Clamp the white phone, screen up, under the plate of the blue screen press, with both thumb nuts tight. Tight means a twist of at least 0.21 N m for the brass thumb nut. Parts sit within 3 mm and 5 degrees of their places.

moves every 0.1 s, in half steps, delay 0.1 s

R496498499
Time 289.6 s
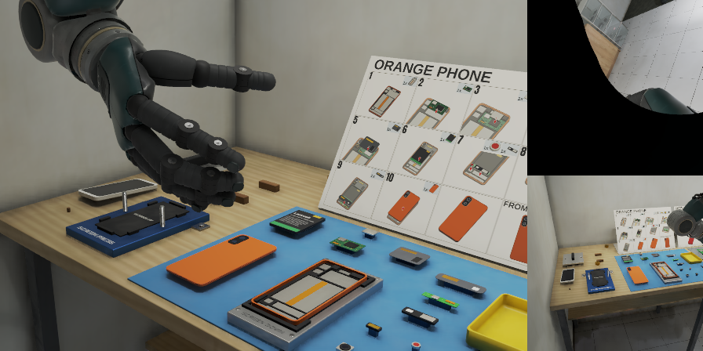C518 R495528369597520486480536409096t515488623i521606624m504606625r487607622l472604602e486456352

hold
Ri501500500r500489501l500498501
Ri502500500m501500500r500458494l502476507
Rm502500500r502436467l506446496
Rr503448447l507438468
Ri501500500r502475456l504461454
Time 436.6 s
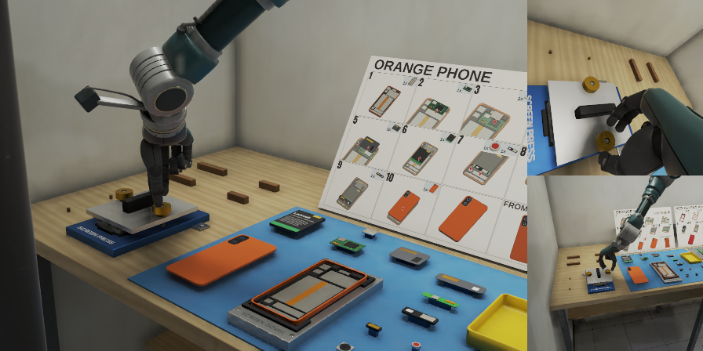C518 R457584480499600498488502599034t515523624i524571625m507572625r490540566l479539560e521478445

R501518498
R501518498
R499516497
R499512497
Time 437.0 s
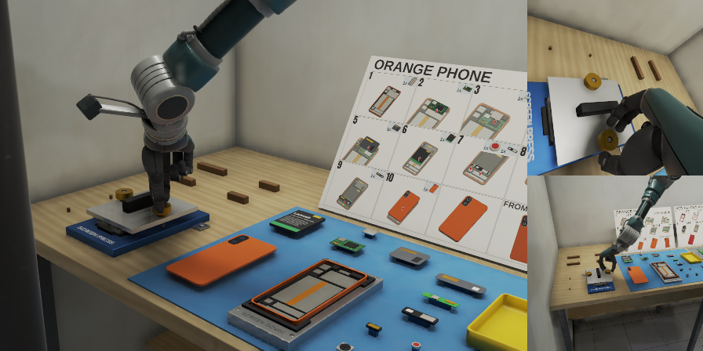C518 R458588480499600498488502599034t515523624i524571625m507572625r490540566l479539560e520480445

R499506497
hold
hold
Rt500502500i499498500m500497500
Rt500508500i499493500m500491500
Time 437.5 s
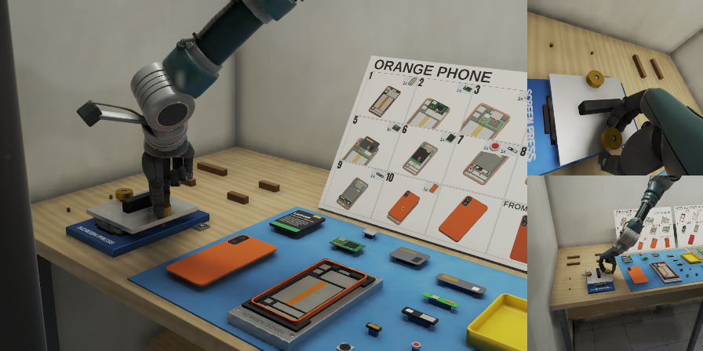C518 R458589480499600498488502599034t515523624i524571625m507572625r490540566l479539560e519481445

Rt500503500i500497500m500497500
Rt500508498i500498499m499496498r500500499l500500499
R500500496499500502500t501518494i499494498m499492496r500500497l501500497
Rt503530488i498487496m499485493
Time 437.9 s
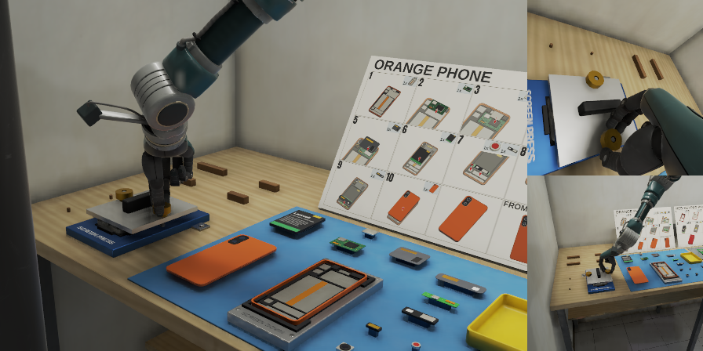C518 R458589480499600498488502599025t515528624i524568625m506569625r490540565l479539559e519481445

R499498497502502501500t503529488i498486496m500484493r500500497
R499498497500516500500t503527489i498486496m500483493r500500497l501500497
R498496499500532500500t502519494i499490498m500486496
R498496499500542500500r500500497
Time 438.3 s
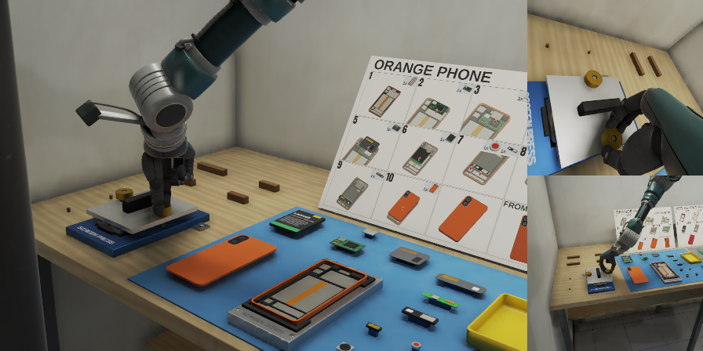C518 R458590480498600497495502600021t515531623i524566624m506569625r490540561l479539556e519482445

R497498497500544500500t502522492i498490497m499486495r500500497l500500498
R497498497498544499500t503526490i498488496m499485494l500500498e481520510
R499498497498542499500t504529488i498487496m500483493r499501498
R499498497500542500500t504530487i498485495m500482492l500501498
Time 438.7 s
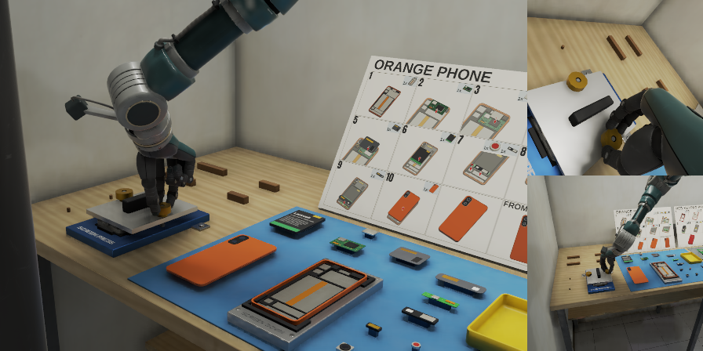C518 R457589480498600497525503597021t515531623i524565625m505568625r491540558l479539553e516486446

R499498497500542500500t504532486i497483494m500480491
R497498497498542499500m499480492r500501499
R499498497498542499500
R500498496498544499500m500480492r500501499l500501499
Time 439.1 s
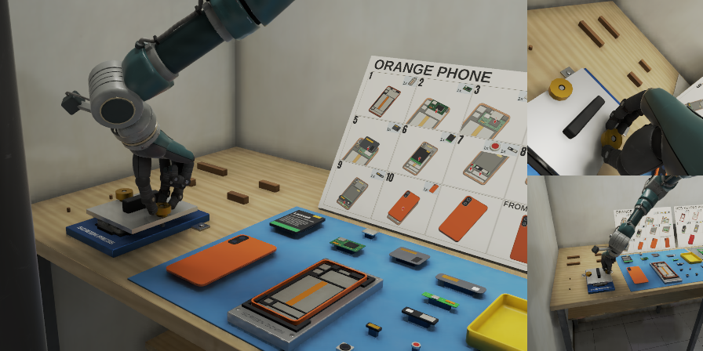C518 R457589481498600498552503585020t515531623i524565625m505568625r490541557l479540552e512491448

R500498496500544500500
R500498496500542500500t503529488i498485495m501482493r500501499e477516510
R500498496498542499500t503532486i498483494m500480492r500502499l500501500
R500498496498542499500
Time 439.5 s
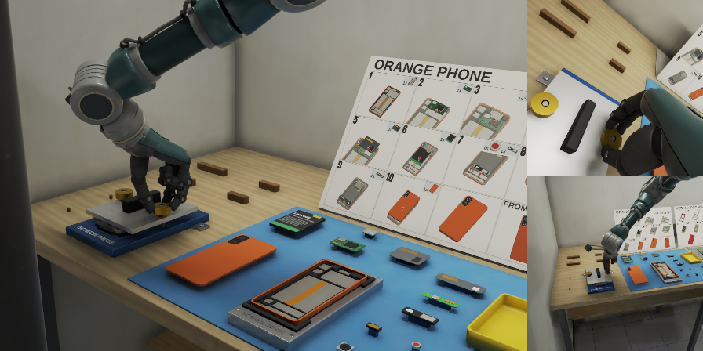C518 R457589481497600498575503566020t516531623i524565625m505567626r490542556l478541551e508495449

R498498495498542499500
R500498496498542499500
R500498496498542499500
R500498496500542500500
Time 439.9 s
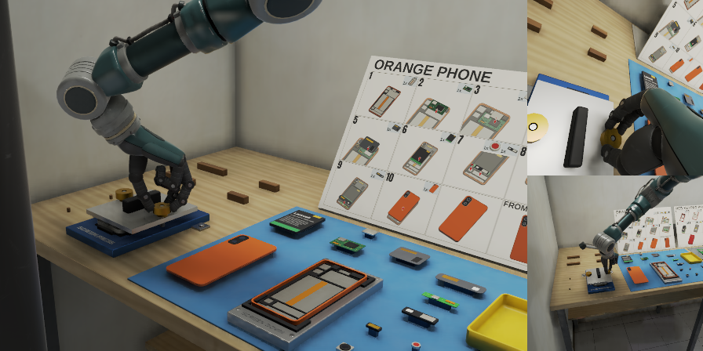C518 R457589481498600498591503541019t516532623i525565625m505567626r490543556l478542551e504499450

R500498496500540500500
R500498496500526500500
R500498496498512499500
Rt502531486i496483494
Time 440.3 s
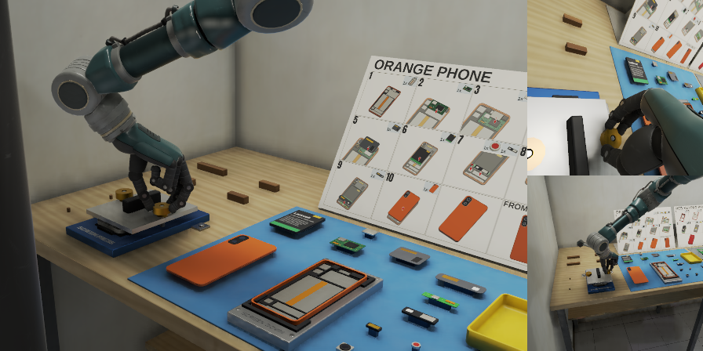C518 R457589482498600498598502519019t516532624i525565625m505567626r490543556l478542551e501502450

hold
R499498497500500500500
hold
hold
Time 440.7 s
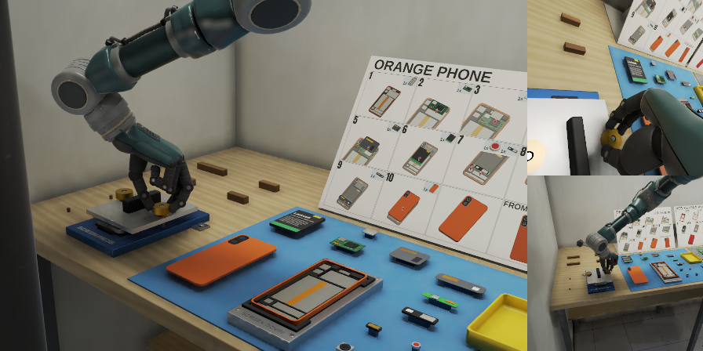C518 R457589482499600498598502518019t516531624i524565625m504567626r490543556l478542551e500502450

Rt501530487
R500498496t501526490i498485496m501483493
Rt500511497i499494499m501493498
Rt500499500i500501500m500501500
hold
Rt500499500i499502500m499502500
Rt500498500i499502500m500502500
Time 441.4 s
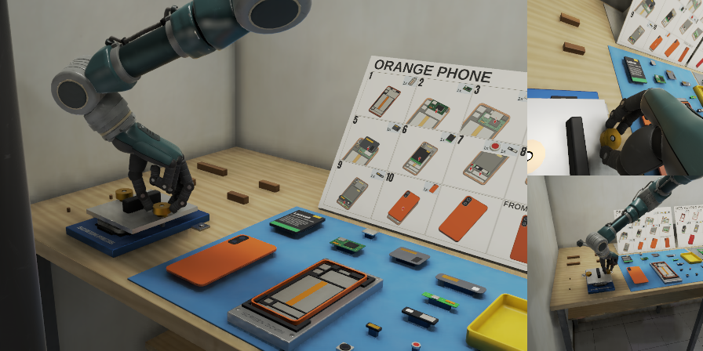C518 R457589482499600498598502518024t516529624i524567625m504569626r490543556l478542551e500502450

Rt500495500i499504500m500504500
Rt499494500i500505500m501503499r500499502l500499501
Ri500505499m501501499r500498506l501498505
Ri500502500m502499499r500498504l500498504
Ri500499500r500498507l501499506
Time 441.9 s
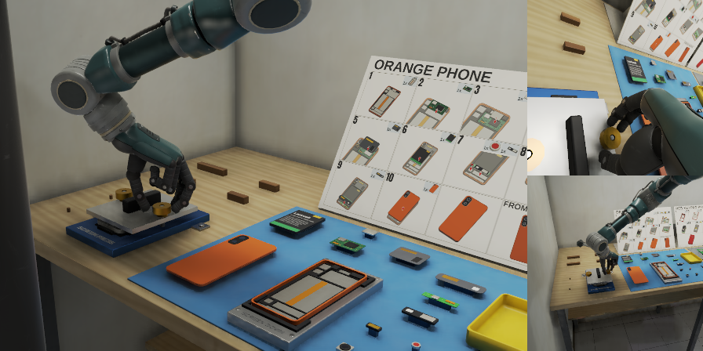C518 R457589481498600497598502519034t516524624i524573625m505572625r490542558l478541552e500502450

R501484498
R499468497502498501500i500498500r500499505l501499504
R492460503502480501500l500500502
R483468510502460501500l500500501
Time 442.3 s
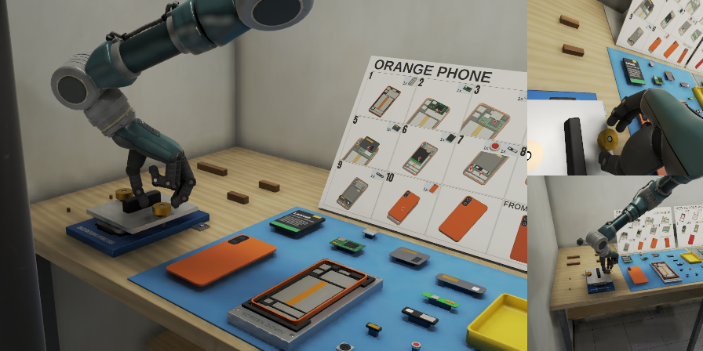C518 R457586481498600498598502519034t516523624i524572625m506572625r490540565l479539558e501501450

R479480515500442500500
R476490516500436500500
R476496516502432501500
R476498518502432501500
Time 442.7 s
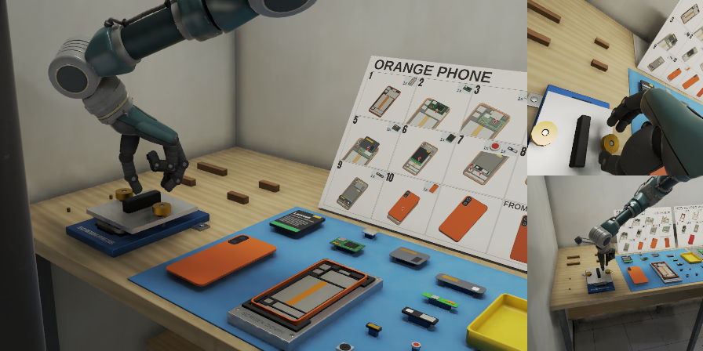C518 R453582484498600497585503552033t516523624i524571625m506571625r490540566l479539559e504497451

R476498518502432501500e519472501
R476498518502432501500e519470501
R476496516502432501500e522470500
R476498516502432501500
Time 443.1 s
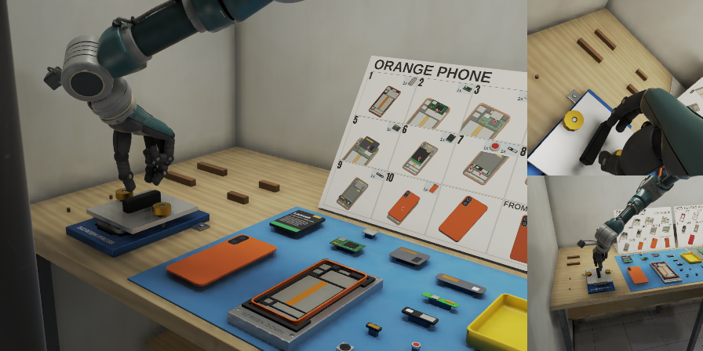C518 R448582489498600498551503586033t516523624i524571625m506571625r490540566l479539559e507492451

R476496516502432501500
R476498516502432501500
R478498517502432501500
R476502518502434501500
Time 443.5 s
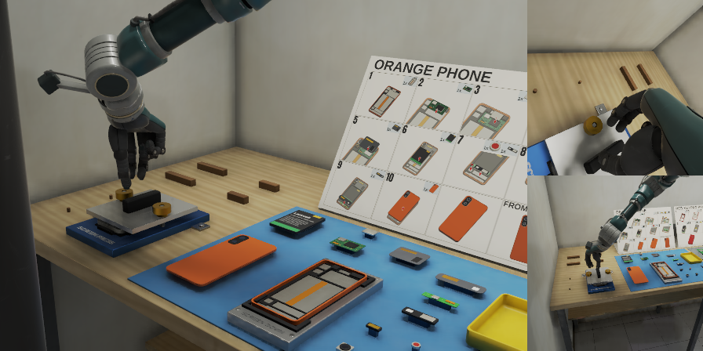C518 R444582492499600498505502600033t516523624i524571625m506571625r490540566l479539559e511487450

R479512515502442501500
R482526512502454501500
R491534505500472500500
R496532500
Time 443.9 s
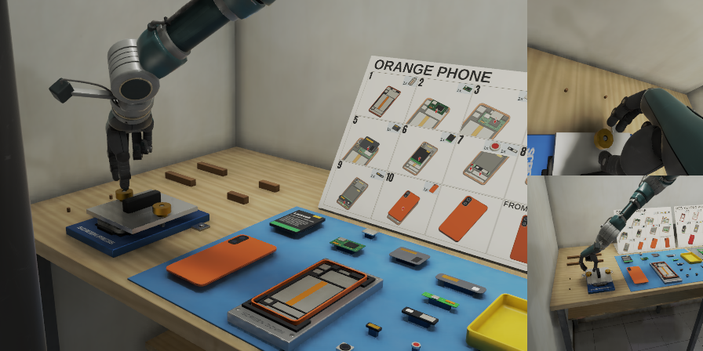C518 R439585496499600499465501594033t516523624i524571625m506571625r490540566l479539559e512485451

R499520497
hold
hold
hold
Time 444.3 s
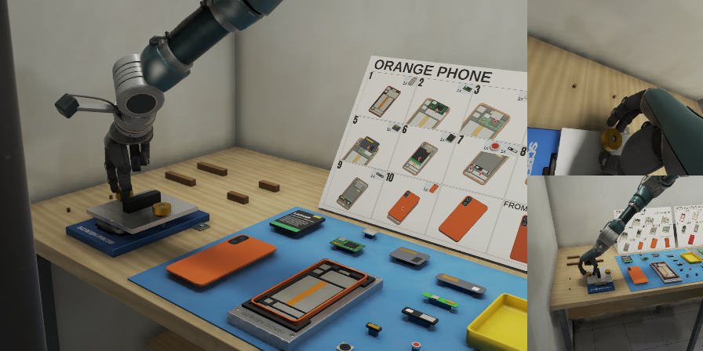C518 R439589496499600498460501592033t516523624i524571625m506572625r490540566l479539559e510488451

Rt499503500i500496500m500496500
Rt499508500i500491500m500500501
Rt500504500i500499500m500498500
Rt501514496i499495498m500493497r500501498l500500498
Rt503524491i498490496m499487495r500500497
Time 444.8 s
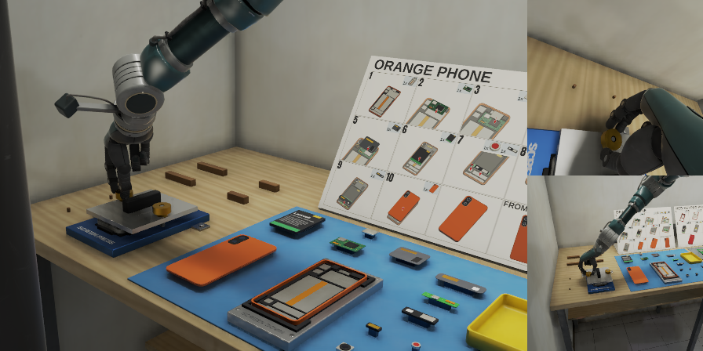C518 R439589496499600498461501592026t515528624i524567626m506571626r490540566l479539559e510488451

Rt502519493i499491497m499489496l501500497
R501498498500506500500t501519494i499489498m500486496r500500497
R501498498500520500500t501518494i499489497r500500497l501501498
R499498497500536500500i498489497r500500497l501500498e488510504
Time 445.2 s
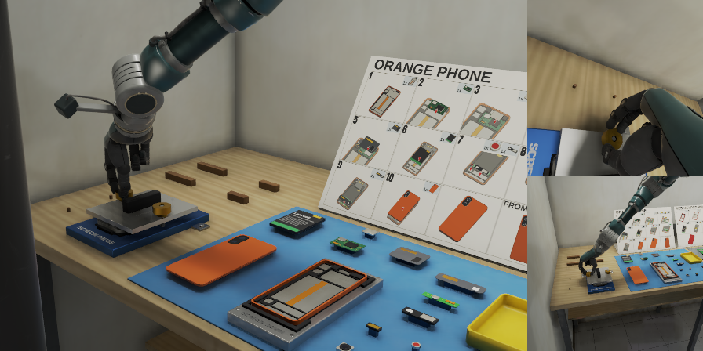C518 R439589496499600498462501592021t516532623i524566624m506569625r490540563l479539556e510488451

R499498497500542500500t502520493m499486495r500500497l500500498
R499498497500542500500t503522492i498489497m499485494l500500498
R501498496500542500500r500501497l500500498
R501498496500544500500t503520493i499490497m499486495l500501498
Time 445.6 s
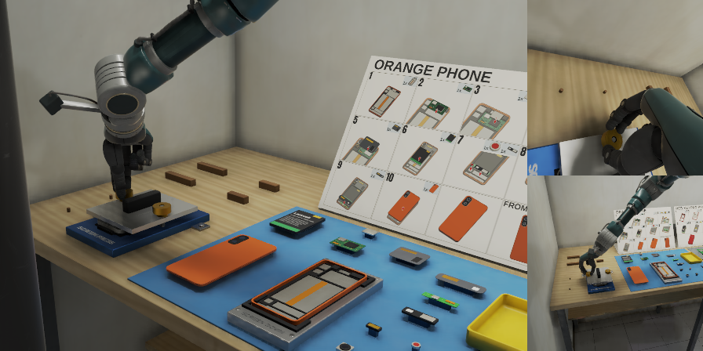C518 R438589497498600498487502599020t514532623i523565625m506569625r491540559l479540554e507491451

R500500496500544500500t503523491i498488496m499484494
R500500496500542500500t504526489i498486495m499482493r499501499l500501499
R501498496501542498500t504529487i497485495m499481492r499501499l500501499
R501498496499544497500e471520508
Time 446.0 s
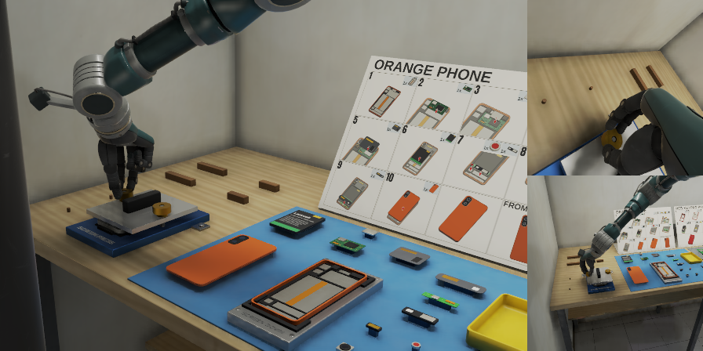C518 R438589497498600499517502599019t515532623i524565625m506569625r490541557l479541552e503496452

R502500494498544499500t503527489i497485495m500480492r500501499
R502506494498542499500t502526488i498487495
R503506493498542499500
R503506493498542499500
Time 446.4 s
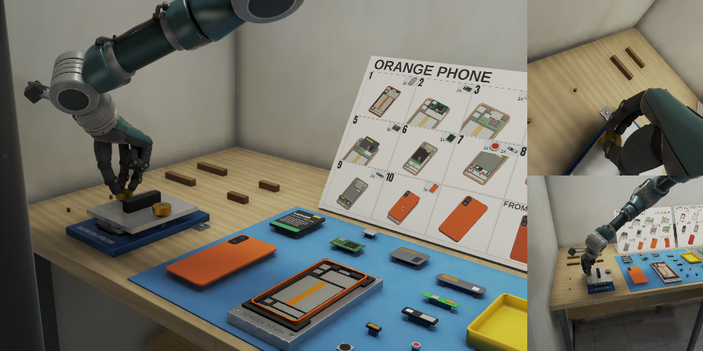C518 R438588498498600499546502589012t516537622i524561624m506568625r490542556l478542551e498500453

R503506493498544499500t503524489i497489496r500501499
R504506491498544499500t503522490m499482493
R504506491496542499500t503521491i498490497e468518505
R504506491496542499500t502520491i498491497m499483494e465516506
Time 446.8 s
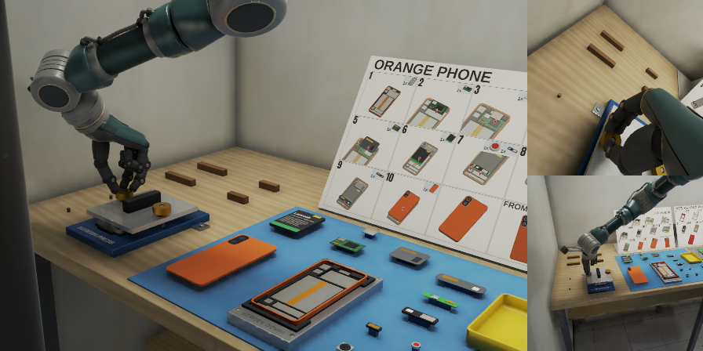C518 R438588498498600500570502571012t516538622i524560624m507568625r490543556l478542551e492504453

R502508490496542499500t502519492i498492497m499484494e466516504
R503508488498544499500t502518493m499485495
R503508488498544499500t502516494i498493498m499486495
R503508488496542499500i498494498
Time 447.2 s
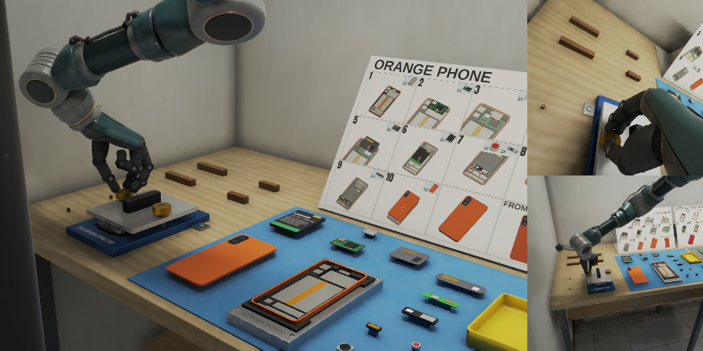C518 R438588499498600500588502548011t516537622i524560624m507568626r490543556l478542551e486507454

R503508488496542500500t501515494m499487495
R501508487496536500500t501514494
R501508487496522499500i498495498
hold
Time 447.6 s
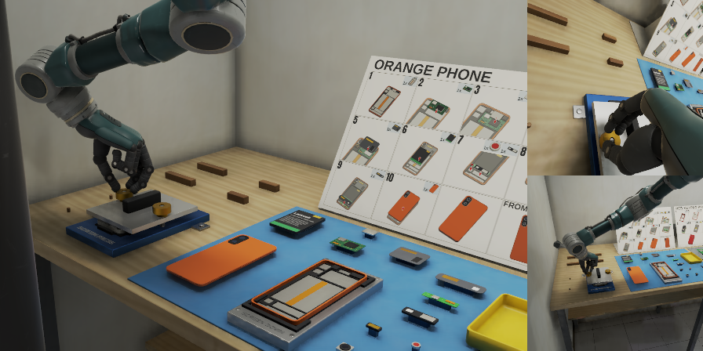C518 R438588499498600500598502521012t517537623i524560624m506567625r490543556l478542551e481510454

Rt501516493i498494498m499487495
R499508487497500501500t501518493i498493498m499486495
R499498497500500500500
hold
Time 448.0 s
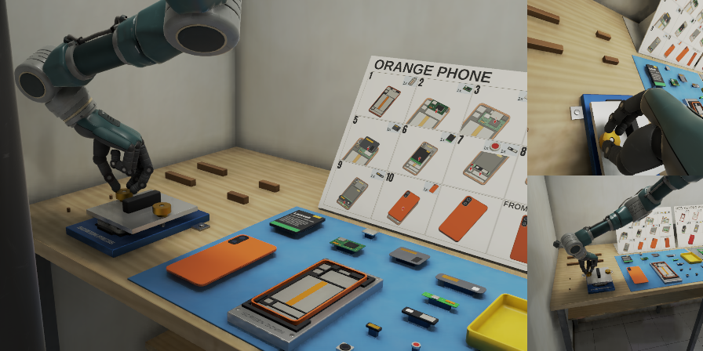C518 R438588499499600500598501518012t517537622i524560624m506567625r490543556l478542551e480510454

hold
hold
R499498497500500500500
hold
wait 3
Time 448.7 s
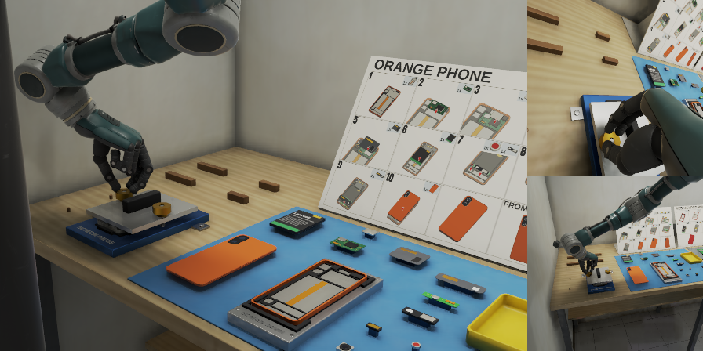C518 R438588499499600500598501518011t517536623i524560624m506566626r490543556l478542551e480510454

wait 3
Rt501518492
Rt501514494i499496498m500489495r500500501l500500501
Rt499501499i500503500m500497498r500499504
Rt498489501i500510501m501503499r500498508l501498505
Rt498486502i500512502m501505500r500498505l500498504
Rt498484502i500510501m501506500l500499503
Rt500492501m500504501r500500502l500500502
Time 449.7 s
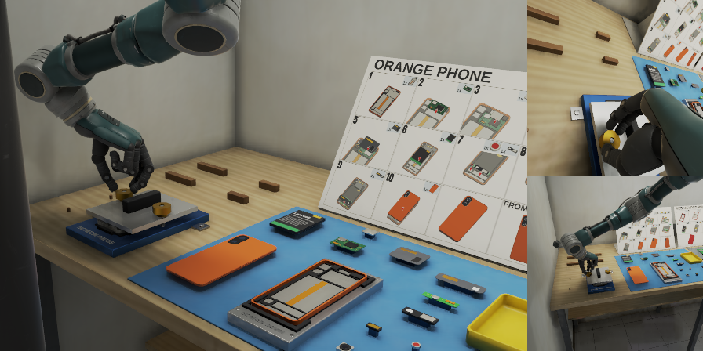C518 R438588499499600500598501518024t515529624i523568625m506568625r490541562l479540555e479510454

Rt500498500i500501500m500501500
Rl500500502
R501490496499500502500i500499500r500500502l500500502
R500478494499498502500
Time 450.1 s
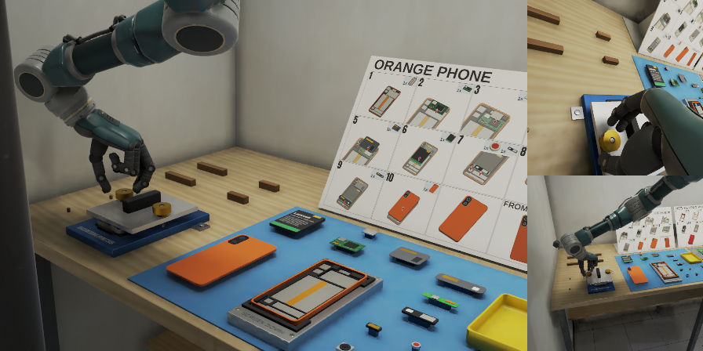C518 R438588499499600500598501518035t515522624i523572625m506572625r490541564l478540557e479510454

R507472488500482500500
R516474482500460500500l501500501
R525482475500444500500
R529490471500438500500r500499501
